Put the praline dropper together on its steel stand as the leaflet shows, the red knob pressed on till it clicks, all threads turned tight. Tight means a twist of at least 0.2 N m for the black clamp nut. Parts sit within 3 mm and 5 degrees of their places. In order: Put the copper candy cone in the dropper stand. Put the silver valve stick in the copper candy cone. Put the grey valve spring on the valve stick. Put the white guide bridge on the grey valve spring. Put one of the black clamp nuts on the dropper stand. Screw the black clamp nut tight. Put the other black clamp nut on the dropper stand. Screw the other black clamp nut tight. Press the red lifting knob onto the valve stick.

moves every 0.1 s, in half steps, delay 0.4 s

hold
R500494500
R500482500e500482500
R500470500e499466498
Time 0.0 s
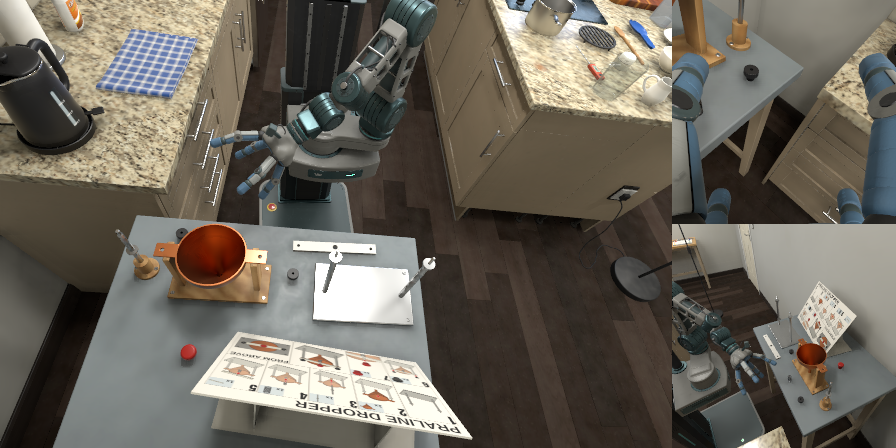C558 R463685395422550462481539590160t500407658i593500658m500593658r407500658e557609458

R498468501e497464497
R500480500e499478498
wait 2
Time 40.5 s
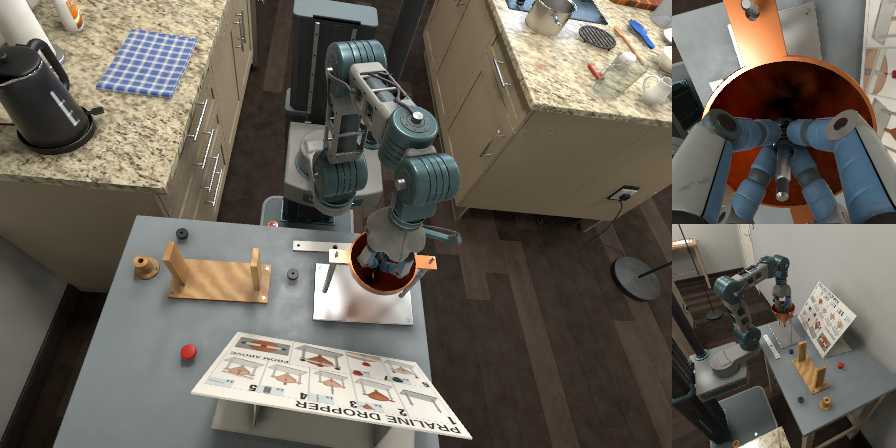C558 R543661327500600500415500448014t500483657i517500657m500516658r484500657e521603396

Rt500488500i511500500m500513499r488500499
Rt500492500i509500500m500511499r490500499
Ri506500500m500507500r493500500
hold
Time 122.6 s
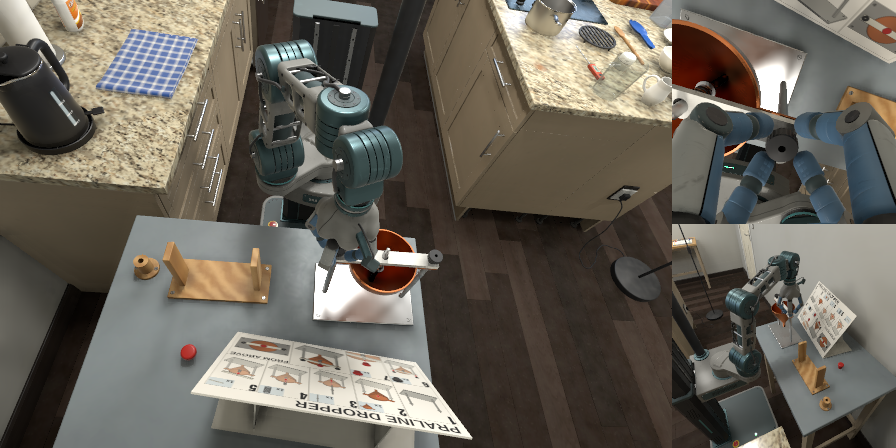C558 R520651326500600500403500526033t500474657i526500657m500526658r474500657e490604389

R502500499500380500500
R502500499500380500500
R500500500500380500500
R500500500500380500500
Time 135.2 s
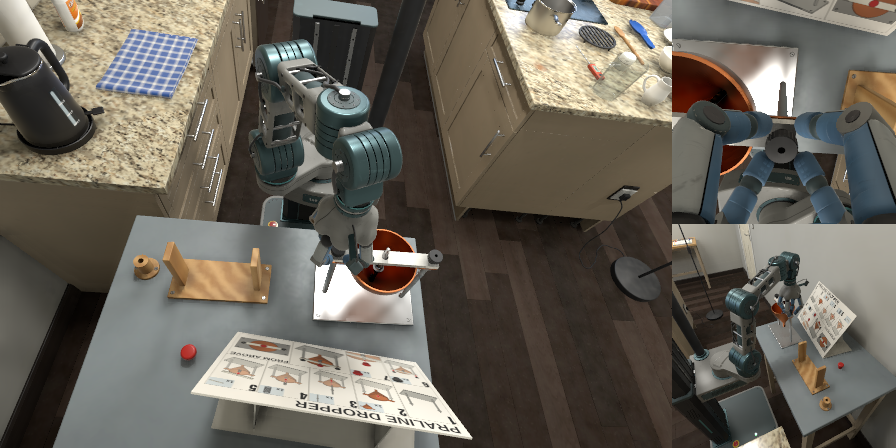C558 R520651326500600500418500557034t500473657i526500657m500526658r474500658e490604389

R500500500500384500500
R500500500500384500500
R500500500500382500500
R500500500500384500500
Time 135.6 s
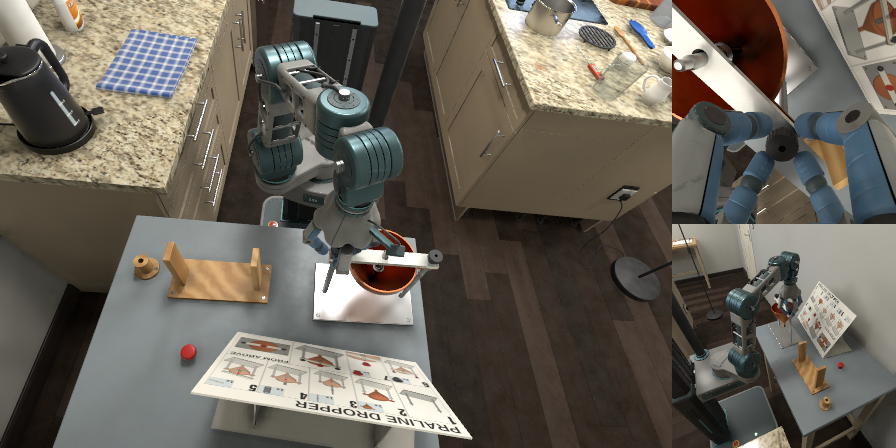C558 R520651326500600500403500476033t500474657i526500657m500526658r474500658e490605389

R500500500500384500500t500504500i496500500m500495500r505500500
R500500500500384500500
R500500500500392500500t500505500i496500500m500495500r505500500
R500500500501432502500t500505500i501500500m500495500r505500500
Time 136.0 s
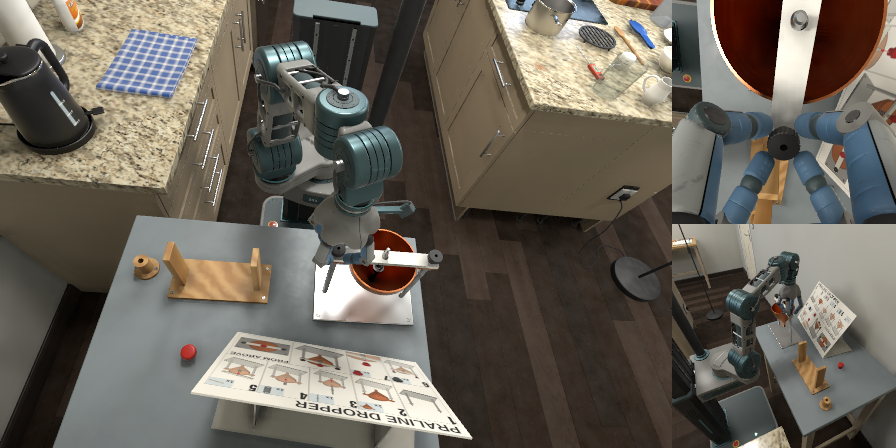C558 R520651326500600500456500410033t500474657i526500657m500526658r474500658e490605389

R500500500501482502500t500505500i501500500m500495500r505500500
R500500500500544500500t500499500m500499500r505500500
R500500500500592500500t500502499i498500499m500497498r502500499e498504497
R500500500500614500500t500508497i489500496m500488494r510500495
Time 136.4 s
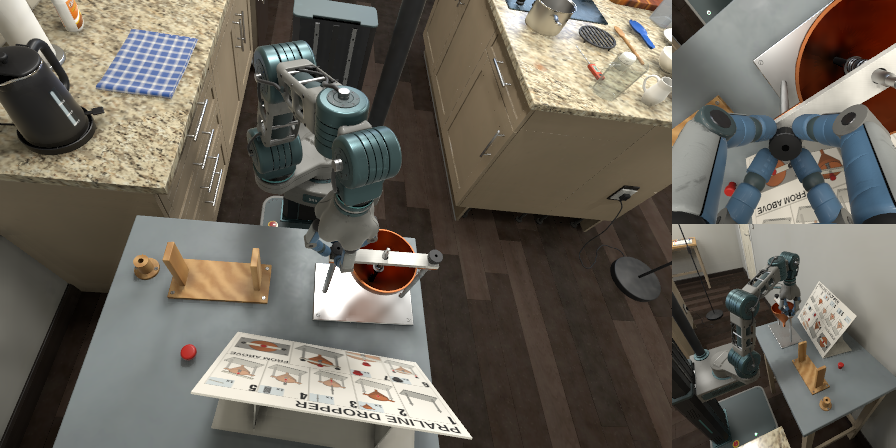C558 R520651326500600500526500403023t500479657i523500658m500521658r479500658e490605389

R501500502500610500500t500515493i481500491m500479489r519500489
R503500498499570498500t500518491i475500487m500476487r523500487
R501500497500526500500r522500487
Ri479500489
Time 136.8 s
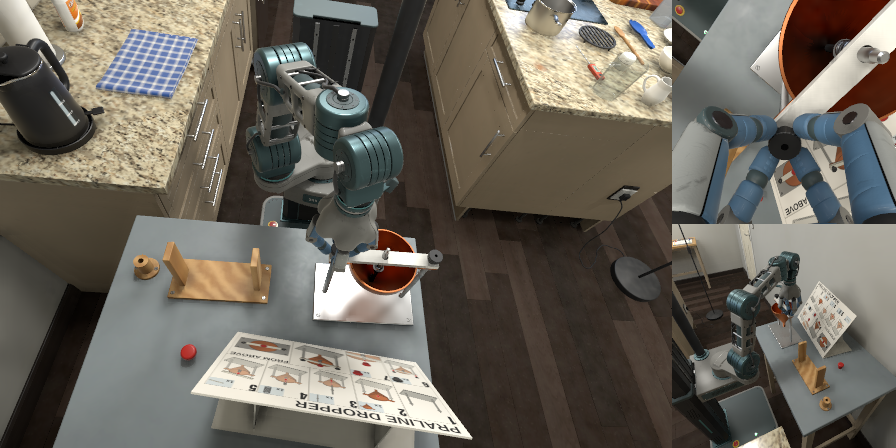C558 R519651326500600500473500404022t500479658i524500657m500519657r482500658e489605389

hold
Rt500512494i484500492m500482491r517500491
Rt500504498i494500497m500494497r506500497
Rt500499500i501500500m500501500r499500500
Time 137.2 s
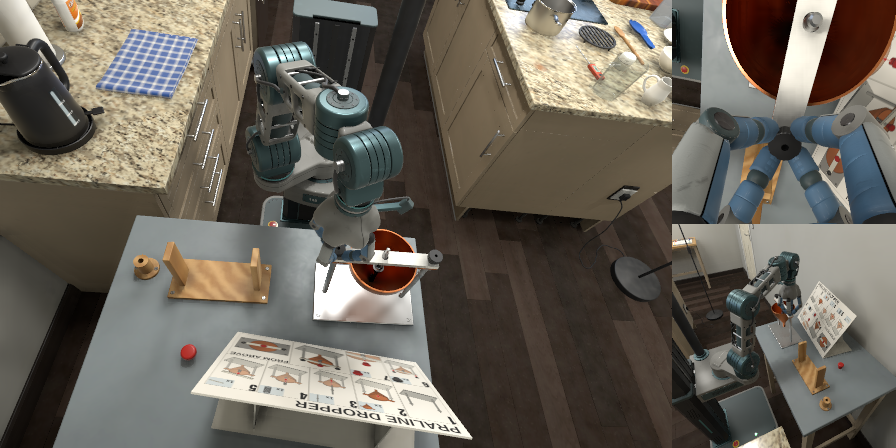C558 R520651326499600500445500417019t500480657i521500657m500518657r483500657e490605389

Rt500497500i503500500m500503500r497500500
Rt500496500i505500500m500505500r495500500
Rt500490499i511500500m500512499r488500499
Ri507500501m500510500r489500500
Rt500495500i503500501m500506500r493500500
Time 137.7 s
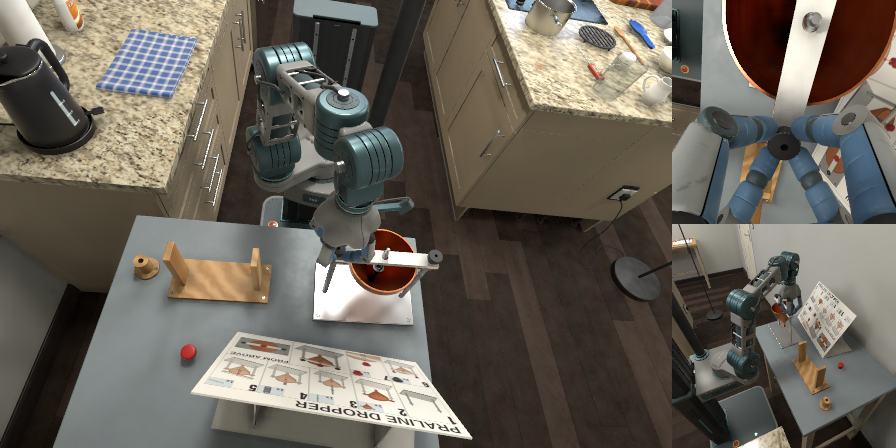C558 R520651326500600500445500417023t500478658i523500657m500520657r480500658e490605389

R501496502
R501478502
R500460500t500501500
R499454498
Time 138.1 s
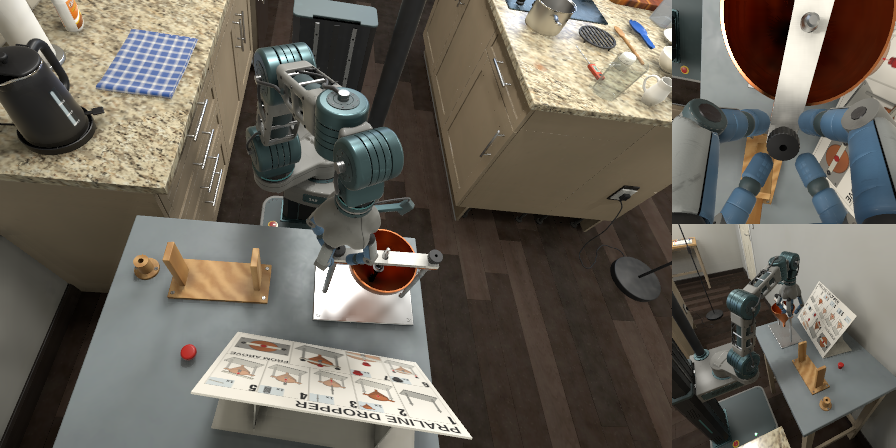C558 R520651326500600500444500417043t500469657i531500657m500530657r470500657e490605389

R500460500
R500476500500500500500
R500492500
hold
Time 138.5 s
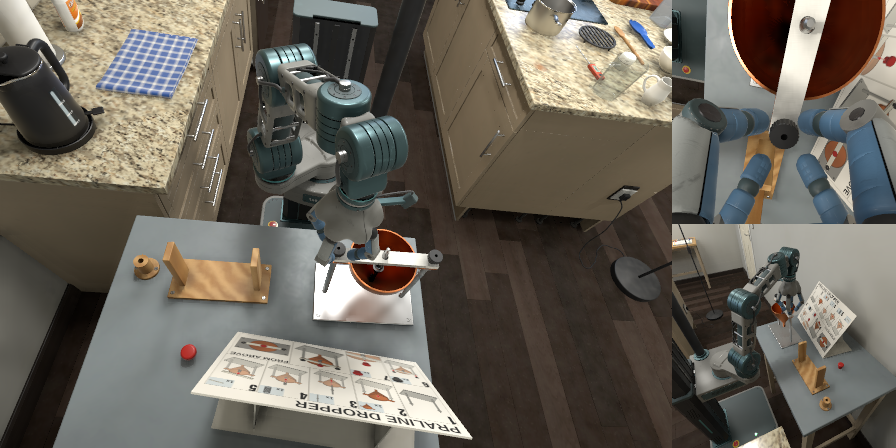C558 R520644326500600500444500417042t500469657i530500658m500530657r470500657e491605387

hold
R480500493494502497500t500495500i505500500m500505500r495500500
R457500486485504495500
R428498479477508492500r496500500
R415500473470510492500t500499500
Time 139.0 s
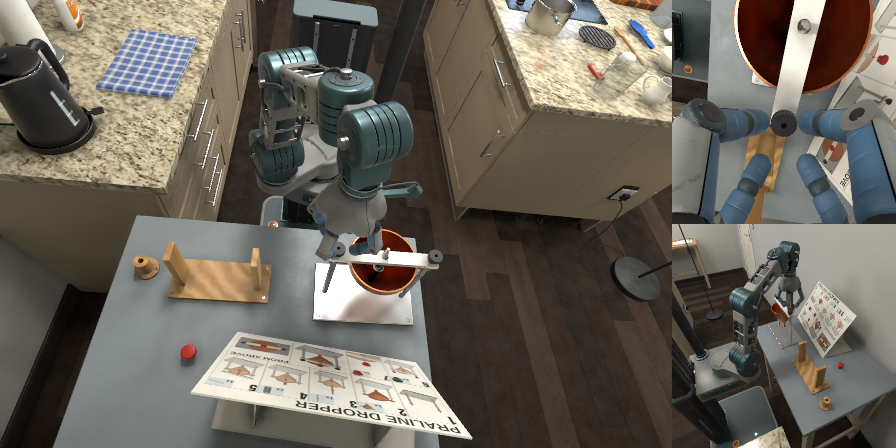C558 R520641326500600500444500417042t500470657i530500658m500530657r470500657e492605386

R410500472466510494500
R412498472466510497500
R411504471466512497500e490494566
R405512467463514500500e499498565
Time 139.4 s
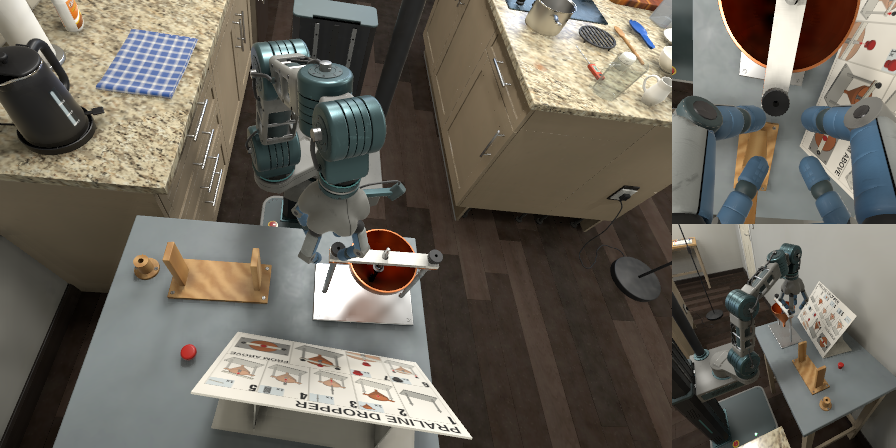C558 R509641322504599488441492420051t500465657i535500658m500535657r465500657e484604395

R405526467467514503500
R404540470471516505500
R411558470475516505500
R422572473480514505500
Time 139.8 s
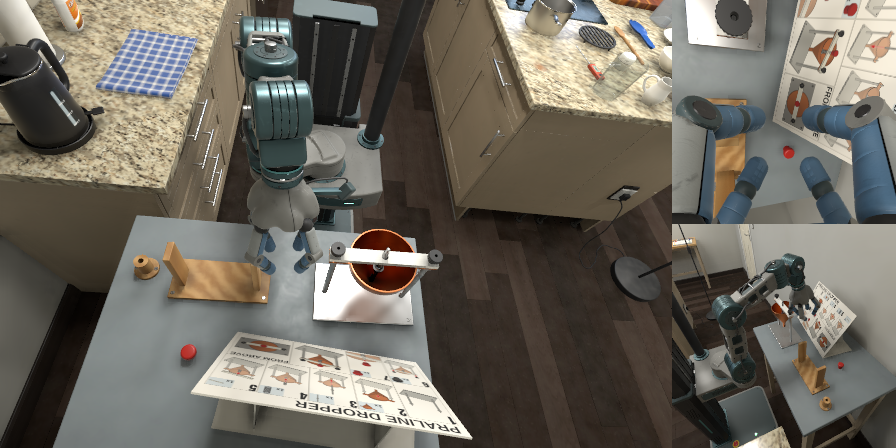C558 R490642315505593463434476429051t500465657i535500658m500535657r465500657e480603409

R431580477485514502500
R440588480488514500500
R447594480491514501500
R453598483494512501500
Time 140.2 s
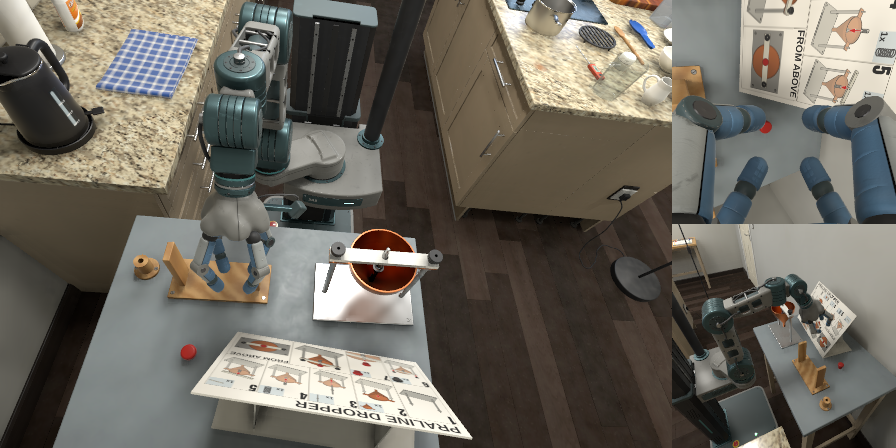C558 R471652307498584446428461443051t500465657i535500658m500535657r465500657e478603415

R459596485496512500500
R462590487497510499500
R471572489499508498500
R480552493499506498500
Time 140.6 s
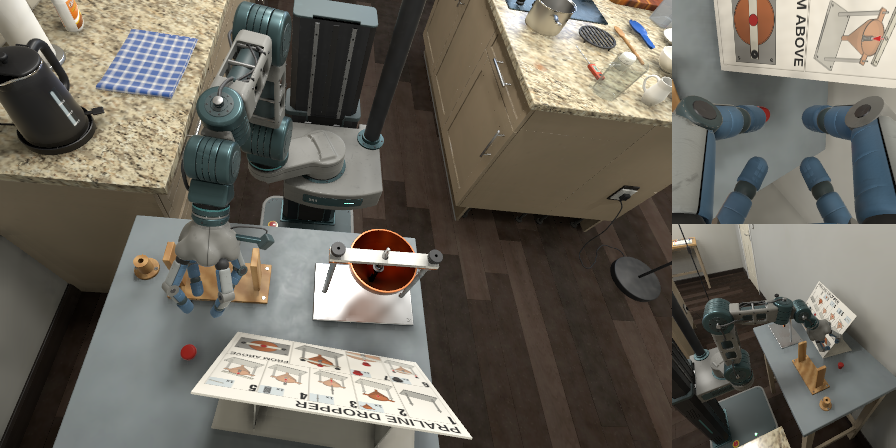C558 R458671303492580440423457453051t500465657i535500658m500535657r465500657e476603410

R489530497
R496514500
hold
hold
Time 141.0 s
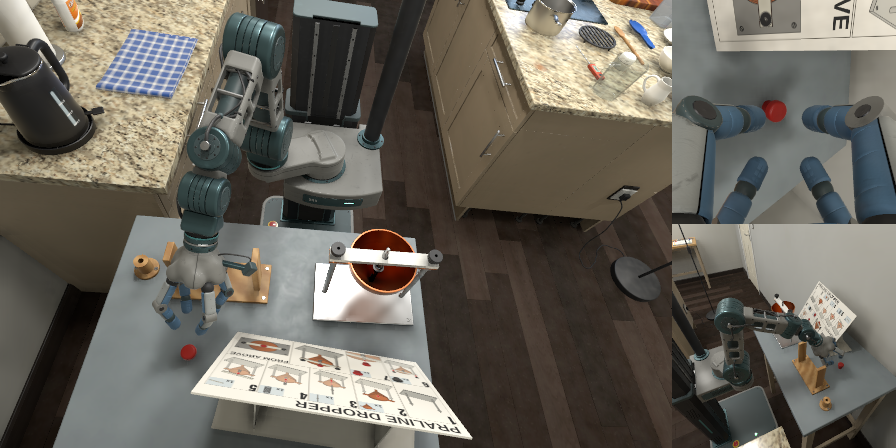C558 R450688300489579440419457459051t500465657i535500658m500535657r465500657e474604401

R500500496503502501500
R499506482509504499500
R496516465519504496500
R492526449527506494500
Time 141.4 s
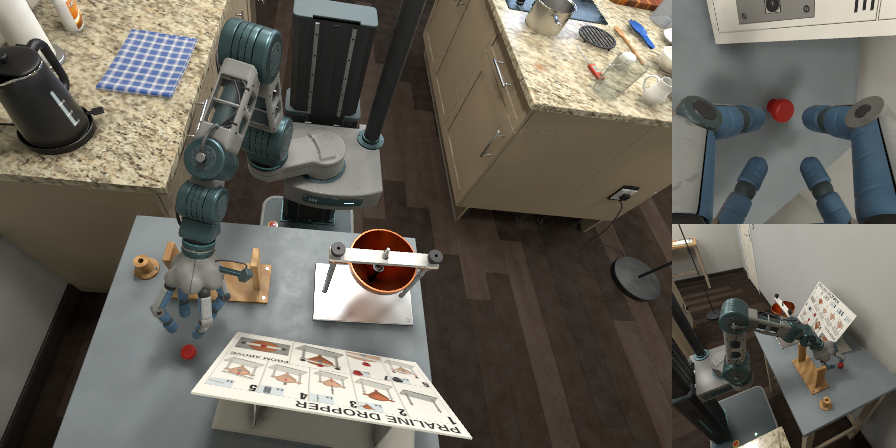C558 R449691300488579440419457460051t500465657i535500658m500535657r465500657e473605400

R490532446528508493500
R492540458522506494500
R495548475512504497500
R497546490504502500500
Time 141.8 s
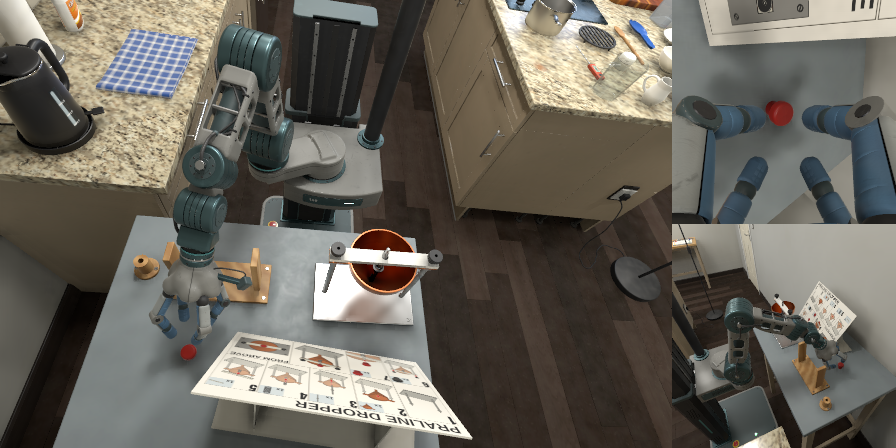C558 R449693295488584448417463458051t500465657i535500658m500535657r465500657e473607389

R501538497e492514486
R501522502
hold
hold
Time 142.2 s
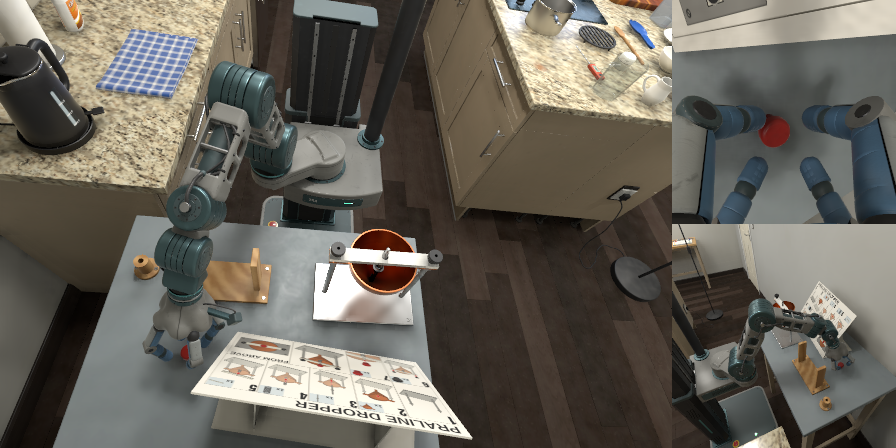C558 R447702288490591461414472457051t500465657i535500658m500535657r465500657e471612375

hold
Rt500504500i494500499m500496500r504500500
hold
Rt500504500i494500500m500496500
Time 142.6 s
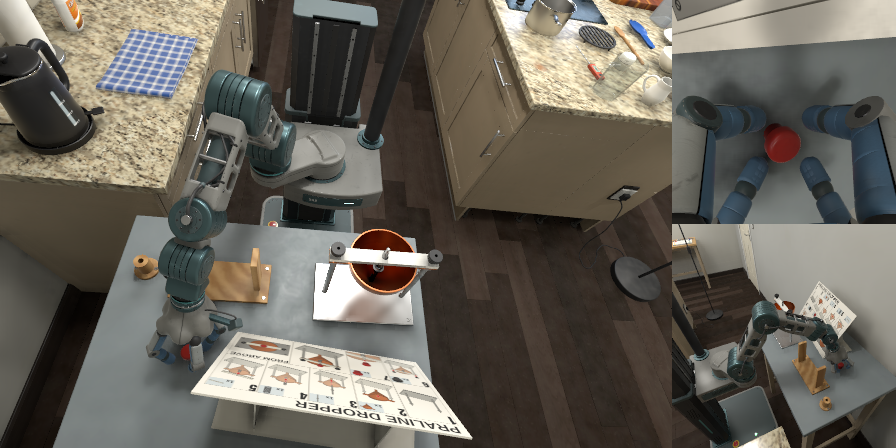C558 R447706288489591461414471457051t500465657i535500658m500535657r465500657e470613375

Rt500504500i496500500m500496500r504500500
Rt500504500i496500500m500496500r504500500
Rt500504500i495500500m500496500
Rt500504500m500496500r504500500
Rt500504500i496500500m500496500r504500500
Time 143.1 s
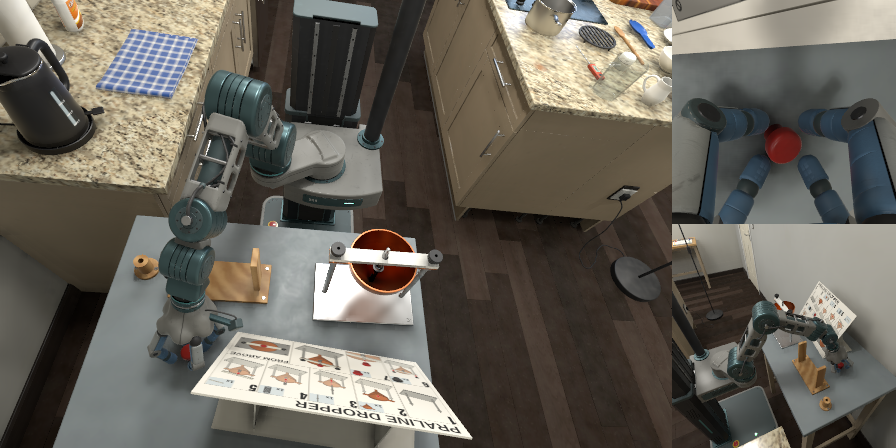C558 R447706288489591461414471457043t500470657i529500657m500531657r469500657e470613375

Rt500504500i495500500m500496500
Rt500505500i495500500m500496500r504500500
Rt500499500i501500500m500496500r499500500
Rt500503498i494500497m500495498r505500498
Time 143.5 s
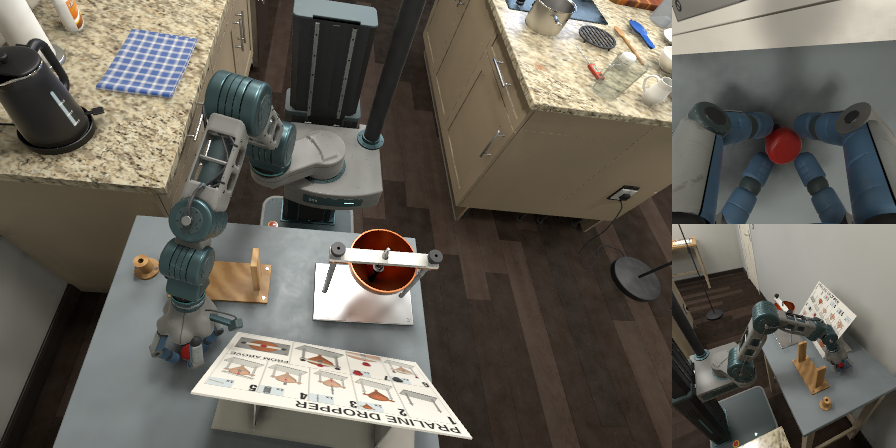C558 R447706288489591461415471457033t500475657i525500657m500527657r474500657e470613375

Rt500509495i485500492m500486493r514500493
Rt500515493i477500488m500479489r523500489
R497488499t500515493i477500488m500478488r523500489
R494468501500502500500r521500489
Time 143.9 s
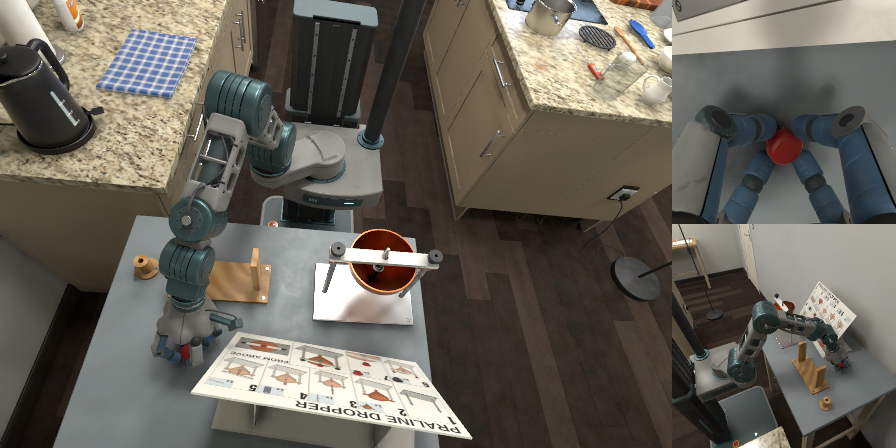C558 R447706288489591461415471457029t500476658i523500658m500524658r475500657e471613375

R506448510500500500500t500511495i480500490m500482490r517500491
R532436523500494500500t500508497i484500493m500485493r514500494
R555430535500488500500
R568428542500486500500t500510495i481500490m500483491r516500492
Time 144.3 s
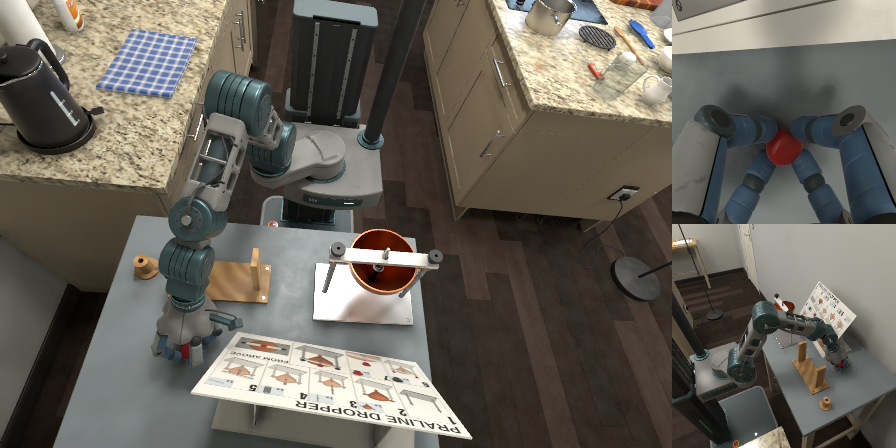C558 R447705288489591461414471457024t500479656i521500657m500522657r478500656e471612376

R573428543502484499500t500512494i479500489m500480490r519500491
R576428544502482499500t500514493i477500487m500478488r521500489
R576428544502482499500t500513494
R576428544502482499500
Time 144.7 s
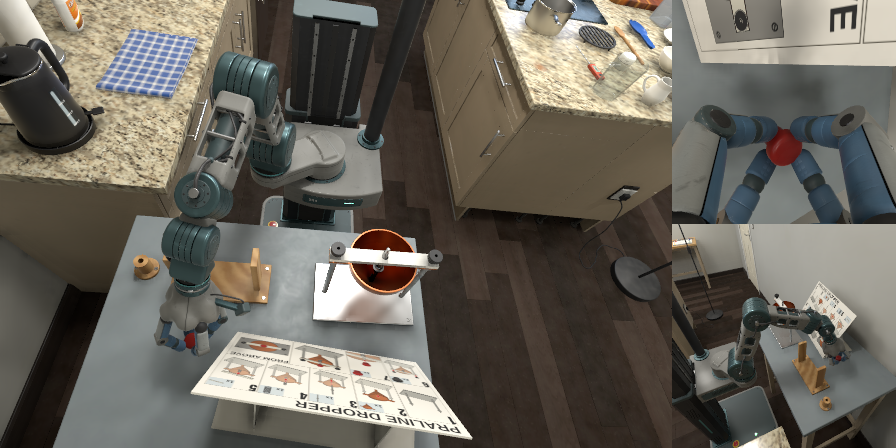C558 R455691293491591460417471453025t500479656i521500657m500523657r478500656e475606388

R576428544503482501500
R575426542502480499500
R575426542502478499500
R575428542502478499500e497502534
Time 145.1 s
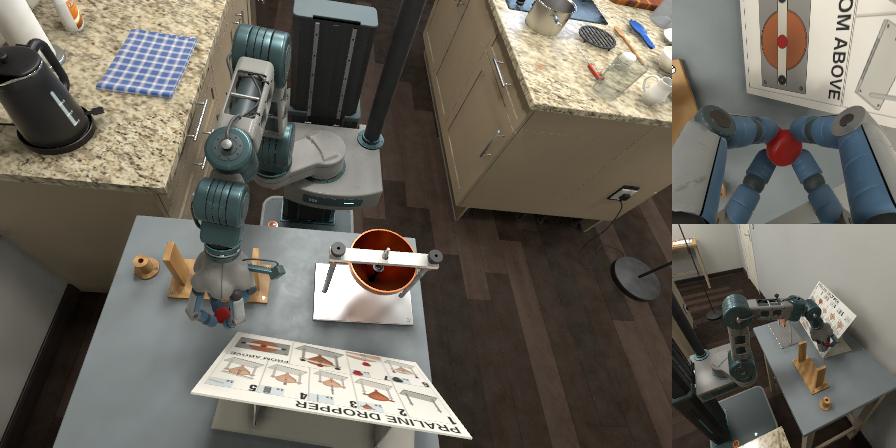C558 R471675303497591459423471443024t500479656i521500657m500522657r478500656e480603402

R578428543502478499500e494502526
R578428543502476499500e497502518
R580430539502472499500e498504508
R586434536502472499500e500504496
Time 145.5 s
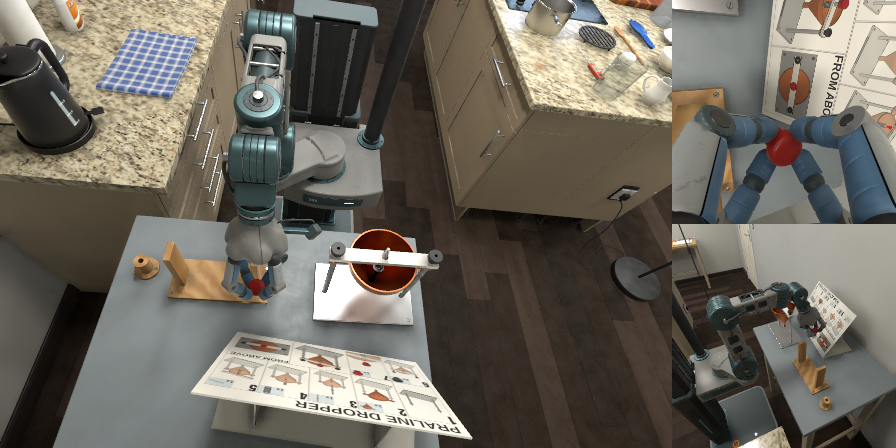C558 R487659312502591459433471432024t500479656i521500657m500522657r478500656e481603412

R589440534502470499500e501500486
R598446529500466500500e501496474
R604458520500466500500e503494461
R612476509502466499500e508492449
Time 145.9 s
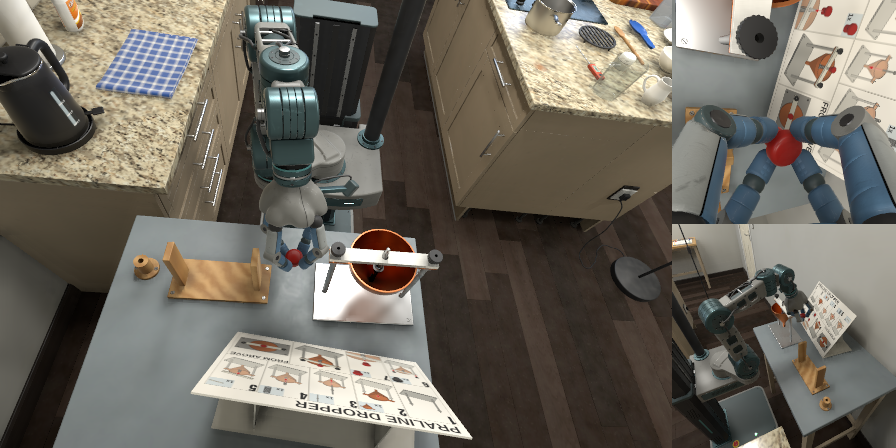C558 R504644321510591460446471421024t500479656i521500657m500522657r478500656e480604415

R610490503502468499500e516492447
R599500500500472500500e524498454
R578512499500480500500
R549524497
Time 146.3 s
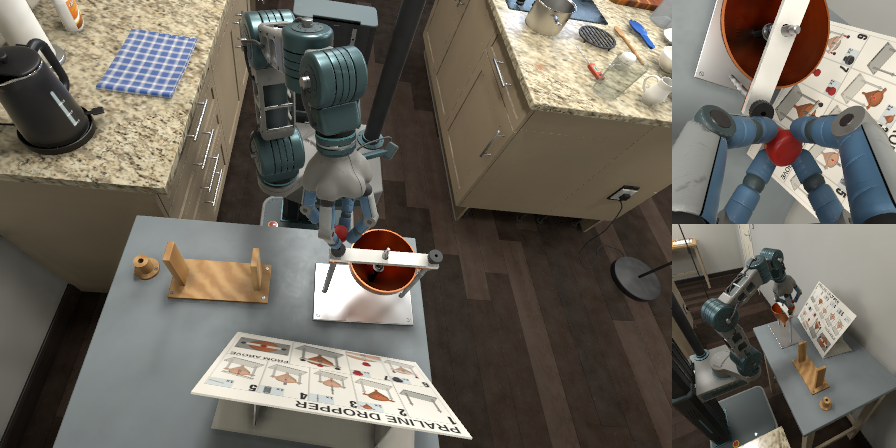C558 R524634327519591464467471410024t500479656i521500657m500522657r478500656e482603407

R521524500499496498500
hold
Rm501478487
Rm501478487
